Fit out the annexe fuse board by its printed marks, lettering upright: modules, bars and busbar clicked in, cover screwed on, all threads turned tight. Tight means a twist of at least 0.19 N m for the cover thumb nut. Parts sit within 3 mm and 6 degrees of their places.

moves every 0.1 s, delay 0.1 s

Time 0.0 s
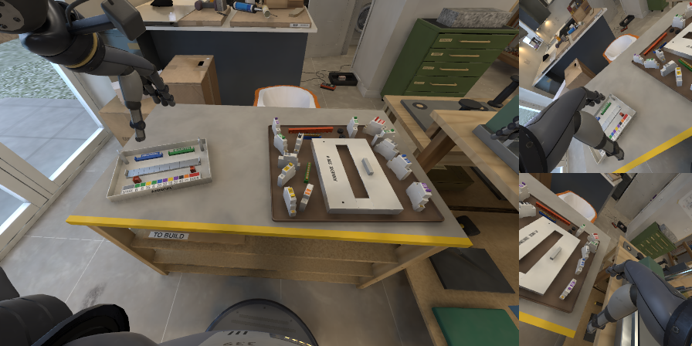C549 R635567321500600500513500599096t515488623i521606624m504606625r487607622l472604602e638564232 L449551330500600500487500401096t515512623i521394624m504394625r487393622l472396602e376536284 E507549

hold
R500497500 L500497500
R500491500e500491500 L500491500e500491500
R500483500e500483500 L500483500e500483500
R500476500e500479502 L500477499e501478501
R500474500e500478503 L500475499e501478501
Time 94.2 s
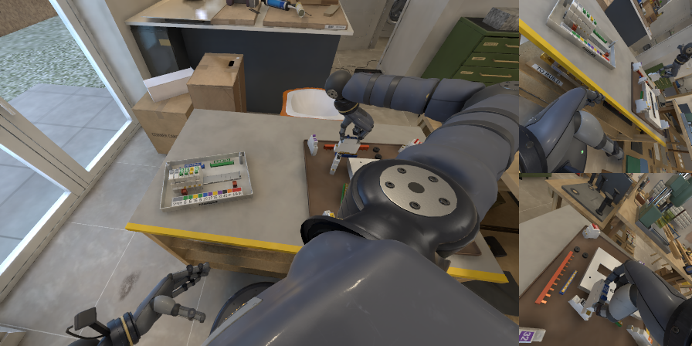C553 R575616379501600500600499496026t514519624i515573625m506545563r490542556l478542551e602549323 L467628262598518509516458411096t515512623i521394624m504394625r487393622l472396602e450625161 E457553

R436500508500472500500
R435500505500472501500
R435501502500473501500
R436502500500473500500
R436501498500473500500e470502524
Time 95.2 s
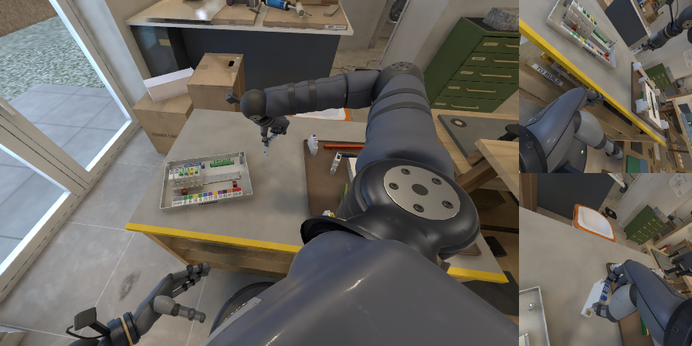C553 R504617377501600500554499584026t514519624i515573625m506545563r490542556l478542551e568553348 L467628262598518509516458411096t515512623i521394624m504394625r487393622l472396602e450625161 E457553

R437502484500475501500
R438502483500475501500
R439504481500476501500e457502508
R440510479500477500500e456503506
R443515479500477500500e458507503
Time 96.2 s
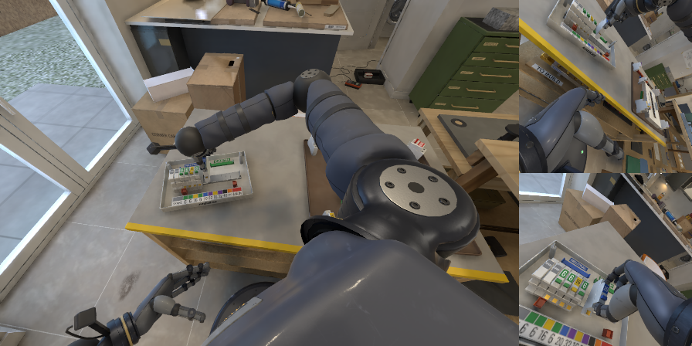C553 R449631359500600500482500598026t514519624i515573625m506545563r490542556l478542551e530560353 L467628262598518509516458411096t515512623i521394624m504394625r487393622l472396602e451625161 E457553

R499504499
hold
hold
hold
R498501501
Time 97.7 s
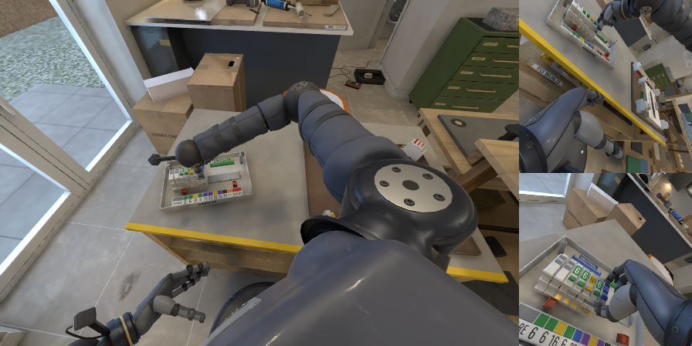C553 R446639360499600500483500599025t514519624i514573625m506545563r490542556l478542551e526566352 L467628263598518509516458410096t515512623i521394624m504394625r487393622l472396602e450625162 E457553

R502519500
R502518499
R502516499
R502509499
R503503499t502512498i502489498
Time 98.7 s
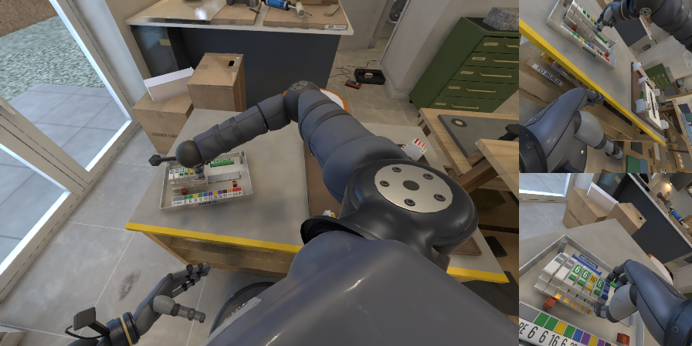C553 R447639359499600500483500599029t514517624i514576625m506545563r490542556l478542551e526565352 L467628262598518509516458411096t515512623i521394624m504394625r487393622l472396602e450625162 E457553

Rt501494500i501508500m500499505r500500503l500499504
Rm500500506r500499504l500499503
Ri501504500m500500506r500498507l501498506
R500497501m500500506l500499503
R502485501m500499505r500501503l500500503
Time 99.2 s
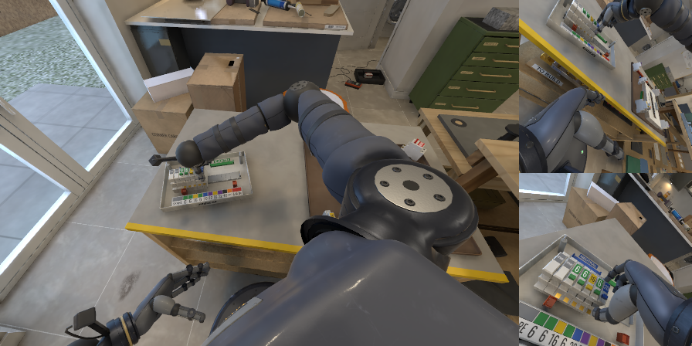C553 R447639359499600499483501599039t515510624i515583625m506545570r490540563l478539557e526565352 L467628262598518509516458411096t515512623i521394624m504394625r487393622l472396602e450625161 E457553

R507474503r500500502l500500502
R524474509r500500502e528483505
R543480516m500500501e545483504
R555488522500501500500l501500501e557488500
R561493524r500499501e563491494
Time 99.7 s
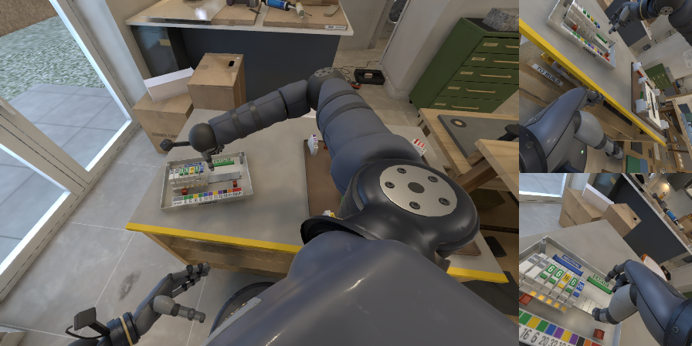C553 R463628366499600500483500599039t515510624i515583625m506544574r490541565l478539559e545557353 L467628262598518509516458411096t515512623i521394624m504394625r487393622l472396602e450625162 E457553

R563495524500501500500e564491489 Le501500500
R562495523500502500500e562490484
R562495523
R562494524
R563495524500501499500
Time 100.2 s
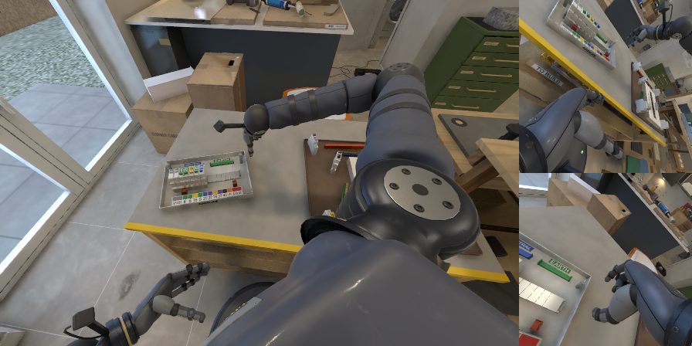C553 R498624379499600500485500599039t515510624i515583625m506544574r490540566l479539559e579552343 L467627262598518509516458411096t515512623i521394624m504394625r487393622l472396602e450625162 E457553

R563496524
R562496524500502500500
R562497524
R562499524500501499500
R561500524500501499500
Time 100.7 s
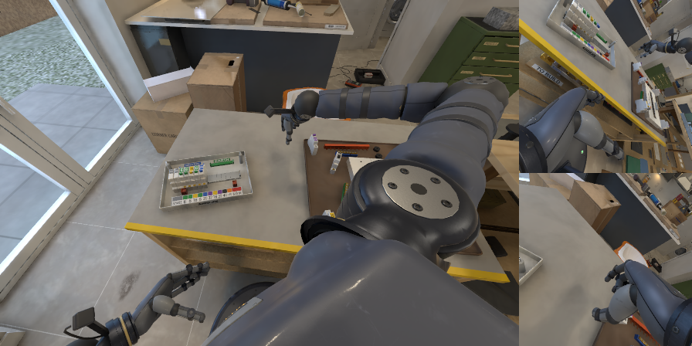C553 R533622392500600500488500599039t515510624i515583625m506544574r490540566l479539559e601550325 L467628262598518509516458410096t515512623i521394624m504394625r487393622l472396602e450625162 E457553

R557502522500501500500
R551503520500501500500
R540507516
R528510511
R515507505
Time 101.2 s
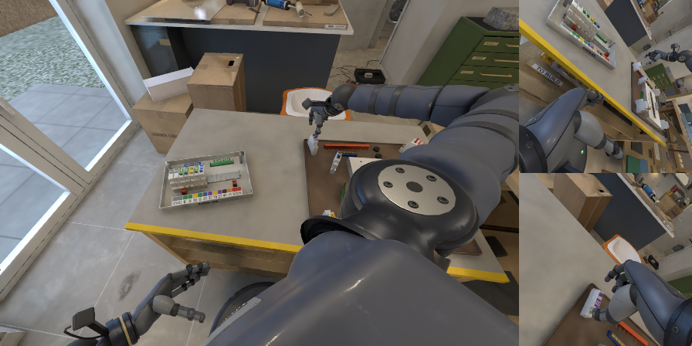C553 R558625402499600499489501599039t515510624i515583625m506544574r490540566l479539559e606548318 L467628262598518509516458411096t515512623i521394624m504394625r487393622l472396602e450625162 E457553

R504502502501501500500
hold
hold
hold
R500509499
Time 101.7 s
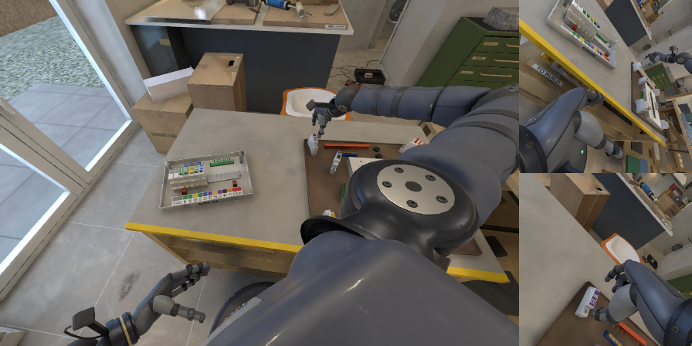C553 R559626402499600500490500599039t515510624i515583625m506544574r490540566l479539559e606548317 L467628262598518509516458411096t515512623i521394624m504394625r487393622l472396602e450625162 E457553

R500519499499501499500
R501523500
R500521500t501504500i500495500
R500517499
R500512499t500504500i500495500
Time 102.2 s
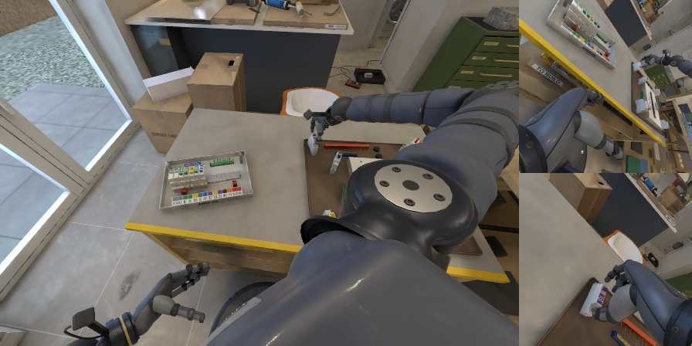C553 R559637402500600499491501600034t515513624i515580625m506544574r490540566l479539559e604549321 L467628262598518509516458411096t515512623i521394624m504394625r487393622l472396602e450625162 E457553

Rt500504500i500495500
R500501500i500495500
Rt500504500i500495500
Rt500504500i500495500
Rt500501500i500499500
Rt500506499i500495499m500500499r500500499
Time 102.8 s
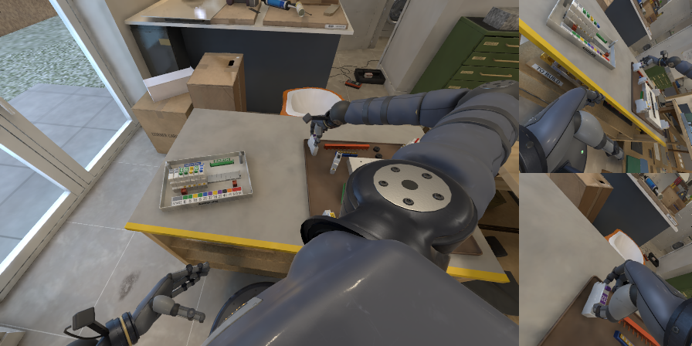C553 R559638402500600499491501600027t515516625i515574625m506544574r490540566l479539559e603549322 L467628262598518509516458411096t515512623i521394624m504394625r487393622l472396602e450625162 E457553

Rt501511498i501489498m500500497r500500497l500500497
Rt501514497i502486497
R499498500500499500500m500500497r500500497l501500497
R495487498500496500500t501515498i502485497m500500497r500500497l501501498
R490477496501491500500i501485497m500500497l501501498
R479478491501481500500m500500497r500500497l500500498
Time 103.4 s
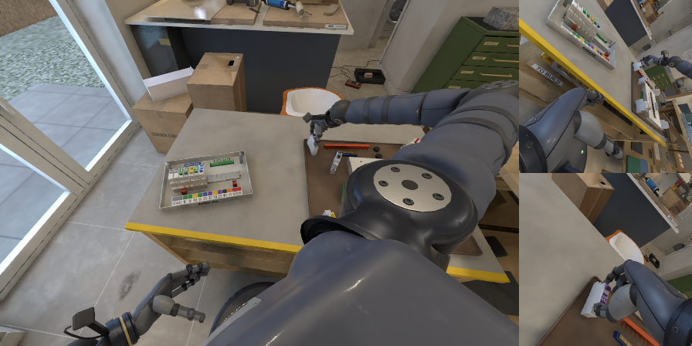C553 R558635401500600499486501599025t515518624i516573625m507544570r490540562l479540555e605548320 L467628262598518509516458411096t515512623i521394624m504394625r487393622l472396602e450625161 E457553

R468484486500472500500m500500497l500500498
R460489484499466500500m500500497r500501497l500500498e499502502 Le500499500
R457491483500463500500
R457491483500461500500m500500497r500501498l500501498
R458492482500461500500
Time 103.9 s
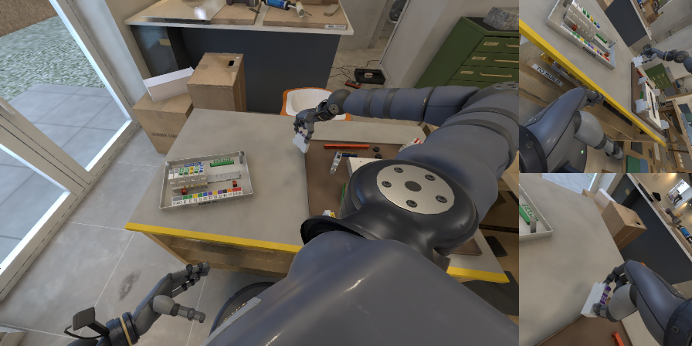C553 R538627394501600500434500575025t515518624i515573625m507544565r490541558l479540552e603549322 L467628262598518509516458411096t515512623i521394624m504394625r487393622l472396602e450625161 E457553

R457491483500461500500
R457492483500461500500t500515497m500501499r500501499l500501499
R457492483500462500500
R457492482500462500500e473502526
R457491482500462500500r499502499e468499529
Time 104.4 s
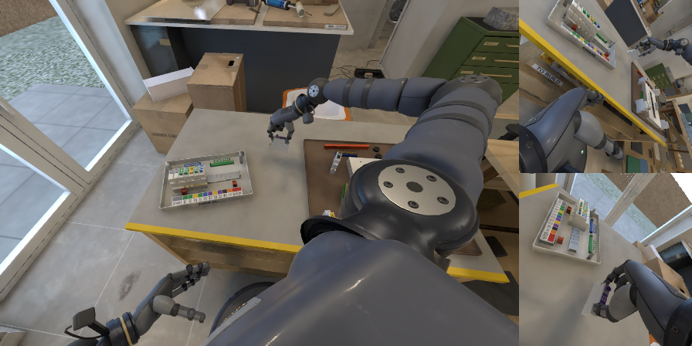C553 R515623384501600501401501512026t515518624i515573625m507545563r490541556l478542551e592551334 L467628262598518509516458411096t515512623i521394624m504394625r487393622l472396602e450624161 E457553

R457491483500462500500
R458492483500462500500
R458493483499462500500
R457492483500462500500
R457493483500462500500e445500520
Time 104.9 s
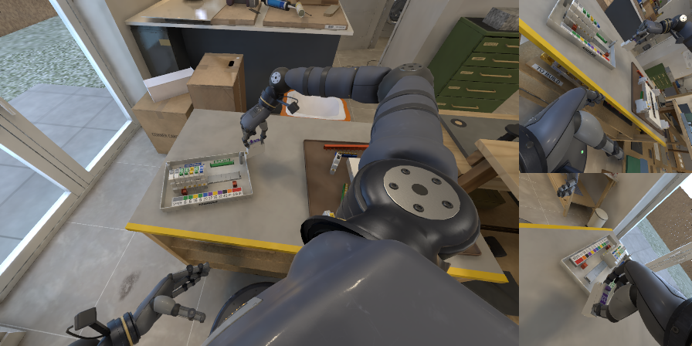C553 R491619375500600501418500442026t515518624i515573625m507545563r489543556l478542550e567553348 L467629262598518509516458411096t515512623i521394624m504394625r487393622l472396602e451625161 E457553

R458497483500462500500e438500518
R457501483500462500500e435502512
R457509483500462500500
R458515483500463500500
R463519484500467499500
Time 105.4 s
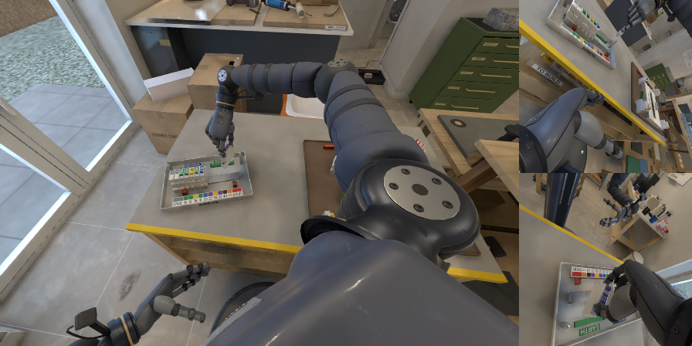C553 R467621366499600500478500403026t515518624i515573625m507545563r489543556l478542550e532557354 L467629262598518509516458411096t515512623i521394624m504394625r487393622l472396602e451625161 E457553

R468518487500472500500
R477520491500480500500
R487520494500488500500
R495512498
R499504500501499500500
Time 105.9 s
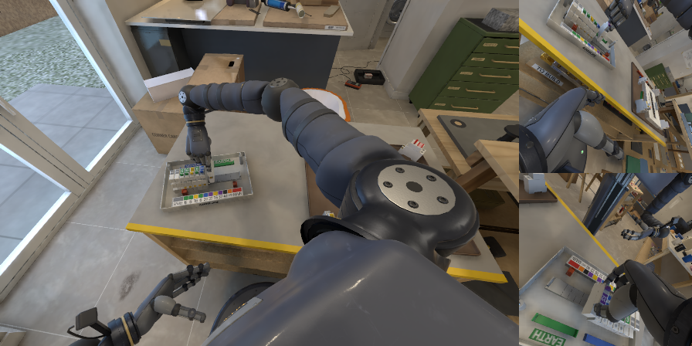C553 R454632360500600499517499401026t515518624i515573625m507545563r489543556l478542550e511563349 L467629262598518509516458411096t515512623i521394624m504394625r487393622l472396602e451625161 E457553

hold
hold
hold
hold
R498501500500500502500
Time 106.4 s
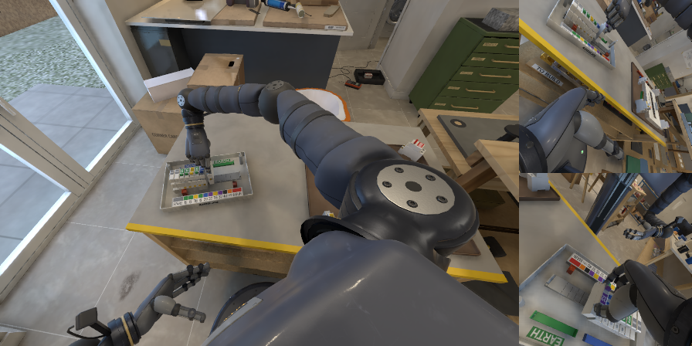C553 R454632360500600500517500402026t515518624i515573625m507545563r489543556l478542550e511563349 L467629262598518509516458411096t515512623i521394624m504394625r487393622l472396602e451625161 E457553

R496504500
R495507500e494502497
R495510499e491503497
R497510499
R499509500500500501500
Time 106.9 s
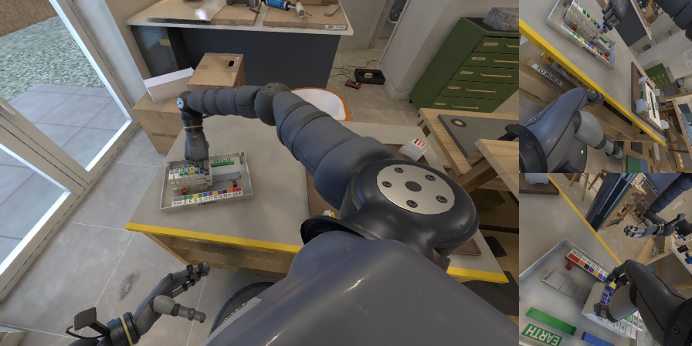C553 R452636360498600500517501402026t515518624i515573625m507545563r489543556l478542550e509564347 L467628262598518509516458411096t515512623i521394624m504394625r487393622l472396602e451625162 E457553

R501508500
R501508499
R500510500
R500512500
R500517500
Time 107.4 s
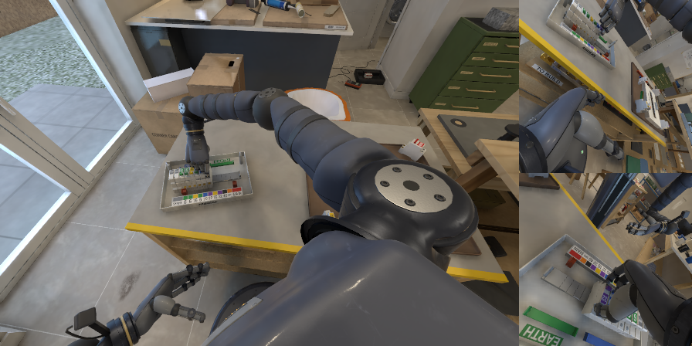C553 R451639361497600500517501402025t515518624i515573625m507545563r489543556l478542550e507567347 L467628263598518509516458410096t515512623i521394624m504394625r487393622l472396602e450625162 E457553

R500519501
R500518501
R500517501
R500510501
R501503501500500499500t501511499i501490499
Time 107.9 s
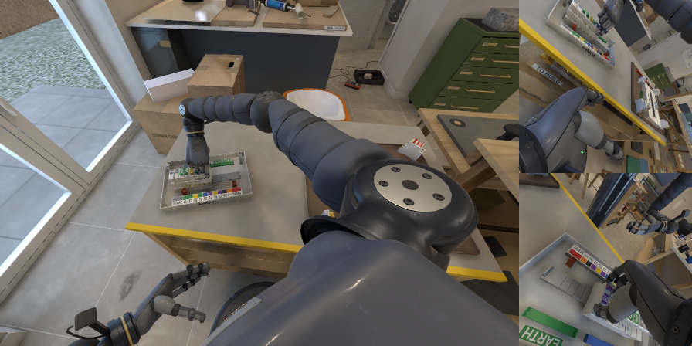C553 R451640361497600500517501402026t515518624i515572625m507545563r489543556l478542550e506567347 L467629263598518509516459410096t515512623i521394624m504394625r487393622l472396602e450625162 E457553

R500500501t500504500i500496500
R500499500t500499500i500501500
R500499500t500497500i500501500
Rt500496500i500502500
Rt500496500i500503500
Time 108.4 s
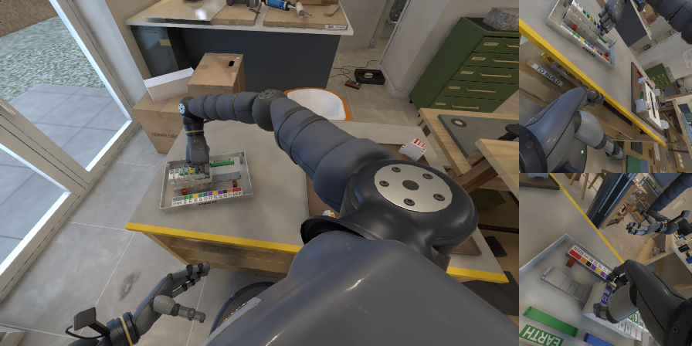C553 R452639360498600500517500402029t515516624i515575625m507545563r489543556l478542550e507567347 L467628262598518509516458410096t515512623i521394624m504394625r487393622l472396602e451625162 E457553

Rt500495500i500508500m500499505r500498504l501498503
Rm500499506r500499504l500499503
Rm500500506r500498507l501498506
R501498499m500500506r500500504l500499503
R502486499m500500505r500500504l501498503e506489505
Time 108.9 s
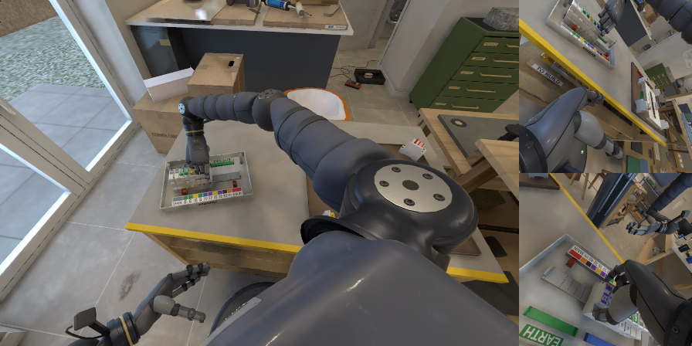C553 R452639360498600500517500402038t514510624i515583625m507544570r490541562l478540556e508567347 L467628262598518509516458411096t515512623i521394624m504394625r487393622l472396602e451625162 E457553

R507474497r500500502l501499503e515481510
R523474490m500500502r500500502
R541481481500501500500r500500502
R553487476l500500501
R558491474r500499501e567488506
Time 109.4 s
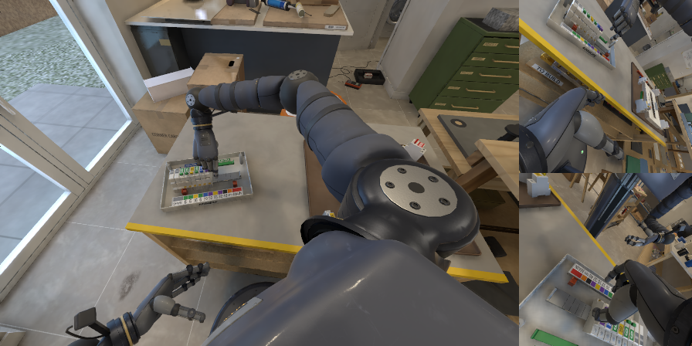C553 R467628353498600501517501401038t515510624i515583625m507544574r490541565l479539559e531558353 L467628262598518509516458411096t515512623i521394624m504394625r487393622l472396602e451625161 E457553

R559494472499501499500e564488500
R559495471499502499500e563493494
R560495471e564496488
R561494472499501499500e562494483
R561495472e559494478
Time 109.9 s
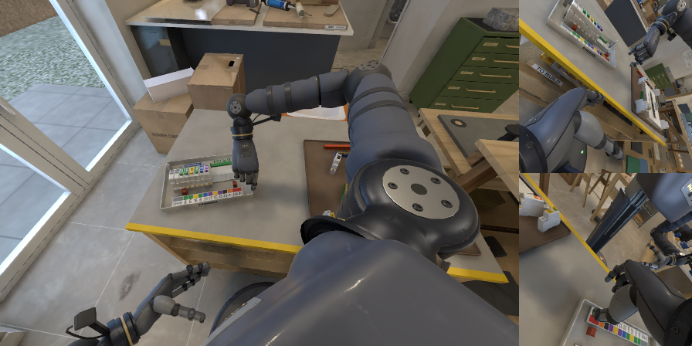C553 R497625339498600501515501401038t515510624i515583625m507544574r490540566l479539559e560554351 L467628262598518509516458411096t515512623i521394624m504394625r487393622l472396602e451625162 E457553

R560495472499501499500
R560496472500501499500
R560498472500501499500
R560499472499501499500
R559500472499501498500
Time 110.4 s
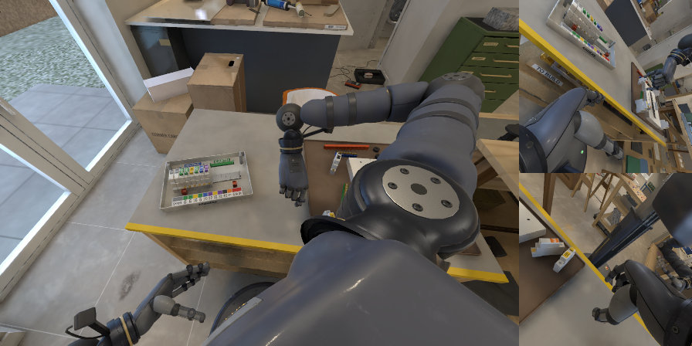C553 R533623321499600500513501401038t515510624i515583625m507544574r490540566l479539559e598551328 L467628262598518509516458411096t515512623i521394624m504394625r487393622l472396602e450625162 E457553

R554501474e542494447
R548502477500501499500e533494448
R537506483e522493459
R527510488e512493474
R514508494499500499500e506496488
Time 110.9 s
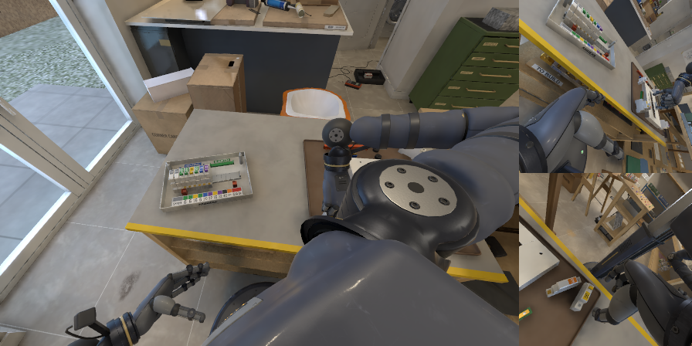C553 R556625310500600501511501401038t515510624i515583625m507544574r490540566l479539559e614547304 L467628262598518509516458410096t515512623i521394624m504394625r487393622l472396602e450625162 E457553

R504502499e502498497
Re499502501
hold
hold
hold
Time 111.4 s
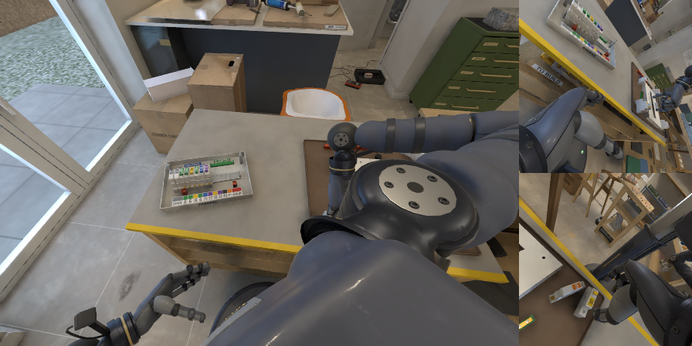C553 R557626310500600500511500401038t515510624i515583625m507544574r490540566l479539559e614547303 L467628262598518509516458411096t515512623i521394624m504394625r487393622l472396602e451625162 E457553

R500510501
R500520502500501500500
R500524502
R501522501t500504500i500495500
R500518500t500505500
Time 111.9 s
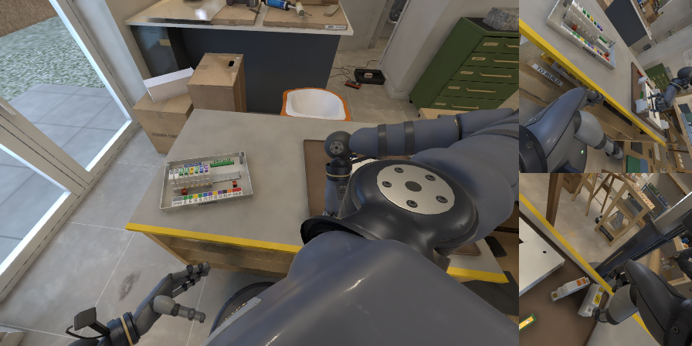C553 R558636310501600500510500401037t515511624i515582625m507544574r490540566l479539559e612547308 L467628262598518509516458411096t515512623i521394624m504394625r487393622l472396602e451625161 E457553

R500513500i500495500
R500506500t500504500i500495500
R500501500t500504500i500495500
Ri500495500
Rt500504500i500495500
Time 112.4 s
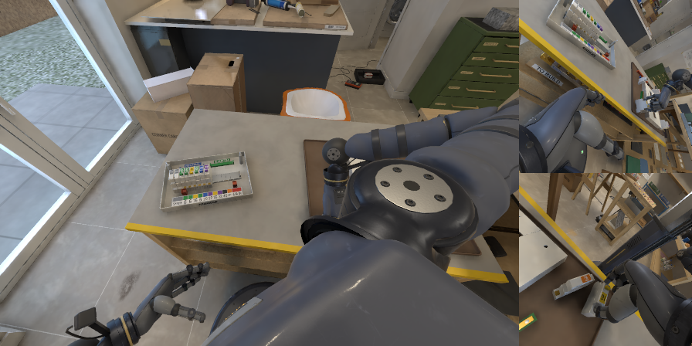C553 R558639310500600500511500401027t514517624i515574625m507544574r490540566l479539559e610548311 L467628262598518509516458411096t515512623i521394624m504394625r487393622l472396602e451625162 E457553

Rt501503500i501497500
Rt501509499i501492499m500500498r500500498l500501498
Rt501514497i502487497m500500497r500500497l501500497
Rt501514498i502487497m500500497l501501497
R499498500t501515498i502485497m500500497r500500497l501501497
R494488503m500500497r500500497
R486478507m500500497l500500498
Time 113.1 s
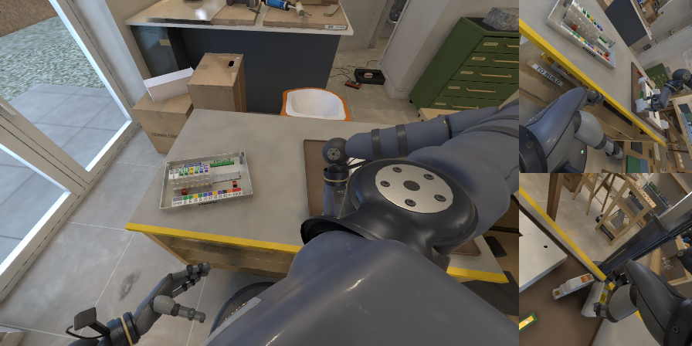C553 R557637311500600500511500401025t515518624i516573625m507544569r490540561l479540555e611548310 L467628262598518509516458411096t515512623i521394624m504394625r487393622l472396602e450625161 E457553

R472479513t501515497m500500497r500501497l500500498
R459484520500499500500
R450488526m500500497r500501497l500501498
R446490528500499500500
R444492528500499500500m500500497r500501498l500501498
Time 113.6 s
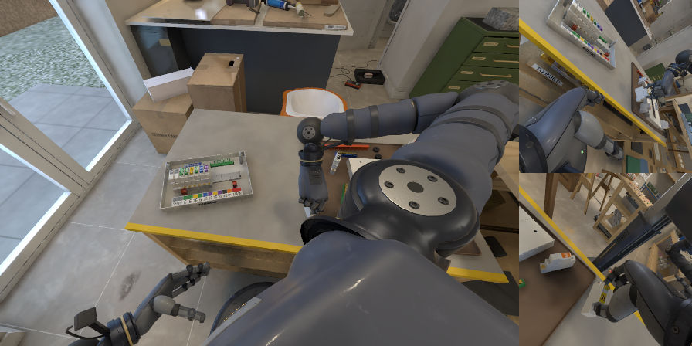C553 R537629321500600500512500401025t515519624i516573625m507544566r490541558l478541552e602550324 L467628262598518509516458411096t515512623i521394624m504394625r487393622l472396602e451625161 E457553

R444493528500499500500e449503543
R444494528500498500500e448499537
R444494529m500501499r500501499l500501500e446499531
R444496528e444500526
R444498528501499501500
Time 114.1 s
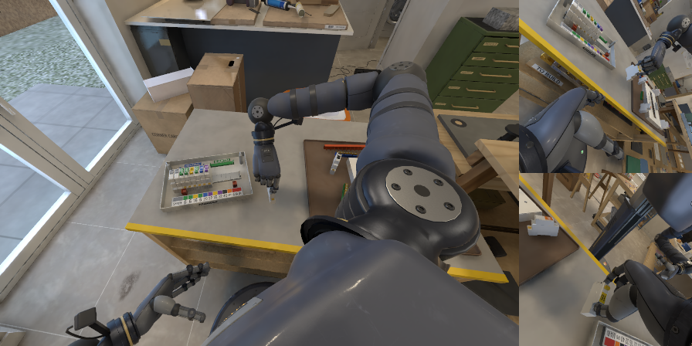C553 R503625338501600499514499401025t515519624i516573625m507545563r490543556l478542551e567552349 L467628262598518509516458411096t515512623i521394624m504394625r487393622l472396602e451625161 E457553

R444499528501498501500
R443500528
R444502528501499500500e439506506
R445503528501499500500e437505501
R451505525e441506496
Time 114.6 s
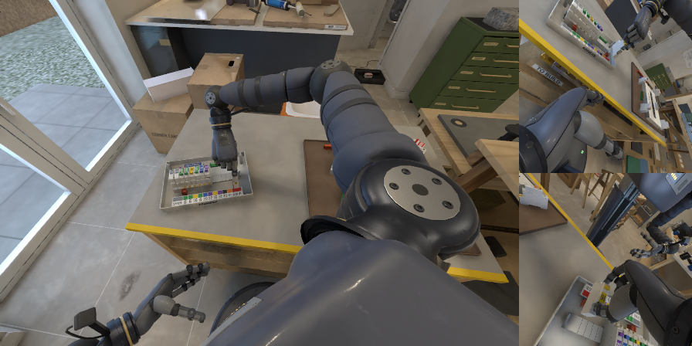C553 R475626352501600500516499401025t515519624i516573625m507545563r490543556l478542551e541555354 L467629262598518509516458411096t515512623i521394624m504394625r487393622l472396602e451625161 E457553

R459508521501499500500
R471513515
R484517509
R494511505501499501500
R499504502
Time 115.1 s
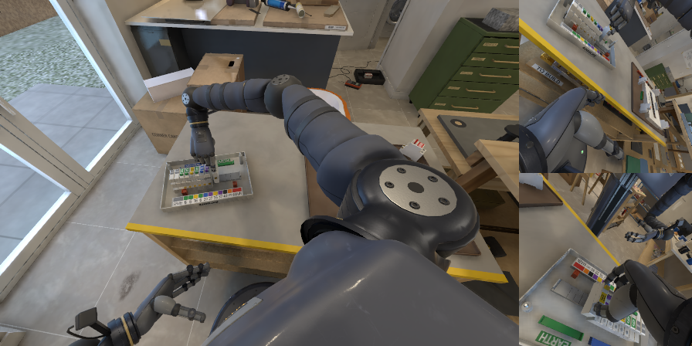C553 R458632361501600500517500402025t515519624i516573625m507545563r490543556l478542551e515560350 L467629262598518509516458411096t515512623i521394624m504394625r487393622l472396602e451625161 E457553

R501500501500500500500
hold
hold
R498501499
R496504499500501501500
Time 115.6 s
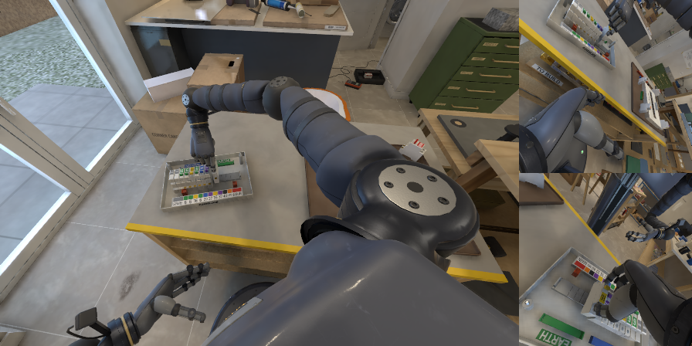C553 R458632361501600500518500402025t515519624i516573625m507545563r490543556l478542551e514561350 L467629262598518509516458411096t515512623i521394624m504394625r487393622l472396602e451625161 E457553

R495508499t502515497i501485497
R496510499
R497510499
R499508500
R500508499
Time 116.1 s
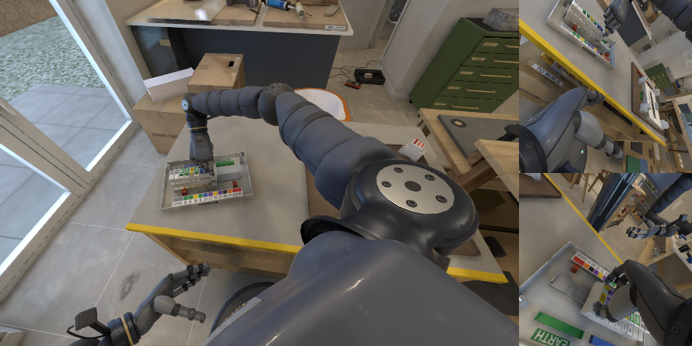C553 R456637361500600500517500401025t516519624i515573625m507545563r490543556l478542551e511564348 L467629262598518509516458411096t515512623i521394624m504394625r487393622l472396602e451625161 E457553

R500508499
R500510500
R501513500
R501517500
R501519501
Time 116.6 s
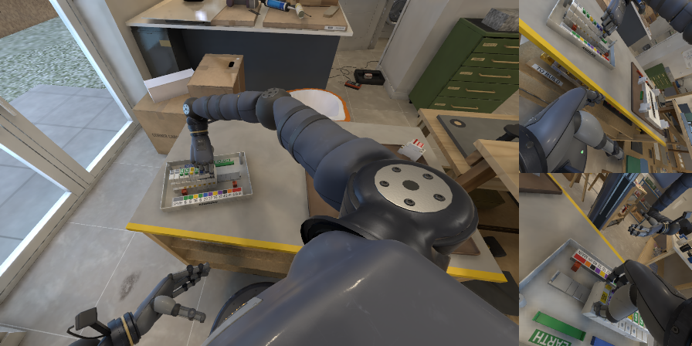C553 R455641361499600500517500401025t516518624i515573625m507545563r490543556l478542551e509567348 L467629263598518509516459410096t515512623i521394624m504394625r487393622l472396602e450625162 E457553

R501519501
R501518501
R501511501e502500500
R501504501t500511499i501489499e504496502
R501501501t500504500i500496500
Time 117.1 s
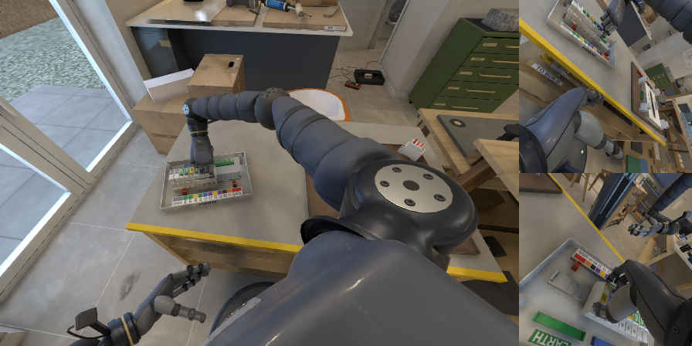C553 R455640361500600500517500401026t516518624i515573625m507545563r490543556l478542551e509565348 L467629262598518509516458410096t515512623i521394624m504394625r487393622l472396602e451625162 E457553

R501500501t500499500i500501500
Rt500497500i500501500
Rt500496500i500502500
R500500500t501495500i501503500
Rt500495500i501508500m500499505r500500503l501498503
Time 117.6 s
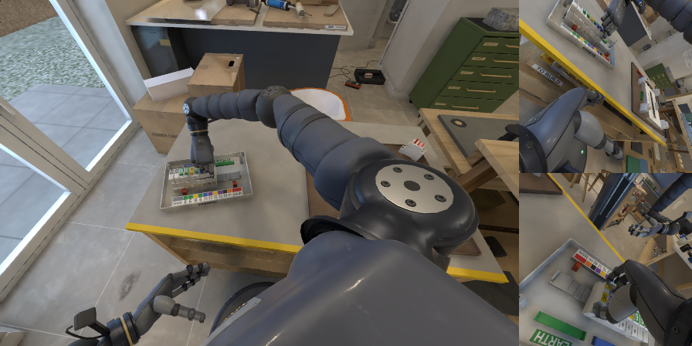C553 R456640361500600500517500401032t515514624i515577625m507545563r490543556l478542551e510565348 L467628262598518509516458411096t515512623i521394624m504394625r487393622l472396602e451625162 E457553

Rm500499506r500499504l500499503
Rm500500506r500498507l500499504
Rm500500506r500499504
R500495500m500500505r500501503l501498504e501494500 L500495500e500495500
R500487500m500499504r500500502e501486500 L500487500e500487500
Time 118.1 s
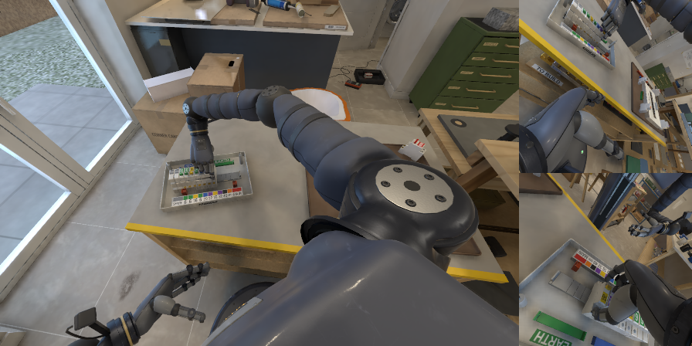C553 R456640361500600500517500401038t515511624i515583625m507544572r490541563l478540556e510565348 L467628262598518509516458411096t515512623i521394624m504394625r487393622l472396602e451625161 E457553

R500480500l501499503e500480500 L500480500e500481500
R501480500e500479500 L500480500e500479500
R500484500r500499501e500483500 L500484500e500482500
R500492500r500499501l500500501e500491500 L500491500e501489499
R500498500r500500501
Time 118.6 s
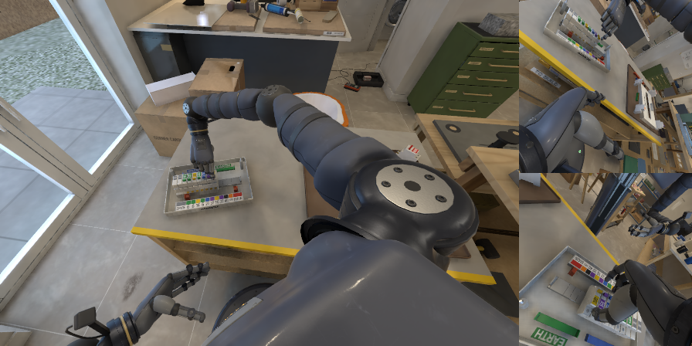C553 R456640361500600500517500401038t515510624i515583625m507543574r490540565l479539559e510565348 L467629262598518509516458411096t515512623i521394624m504394625r487393622l472396602e450625162 E457553

L500500500
hold
hold
R500493500
R500488500
hold
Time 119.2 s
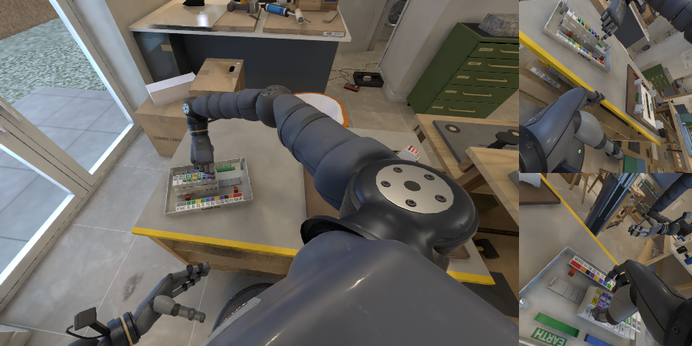C553 R455638361500600500517500401038t515510624i515583625m507543574r490541566l479539560e510564348 L467629262598518509516458411096t515512623i521394624m504394625r487393622l472396602e451625162 E457553

R501498500
hold
R500499500
hold
hold
B500500497
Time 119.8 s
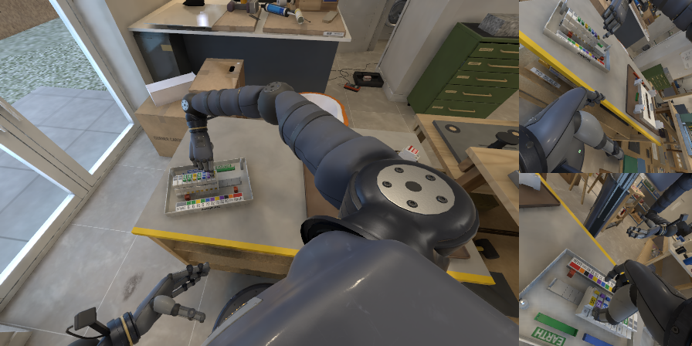C553 R456637361500600500517500401038t515510624i515583625m507543574r490541566l479539560e511563348 L467629262598518509516458411096t515512623i521394624m504394625r487393622l472396602e451625162 E457553

B500500488
B500500475
B500500461
R502500501 B500500450
B500500441
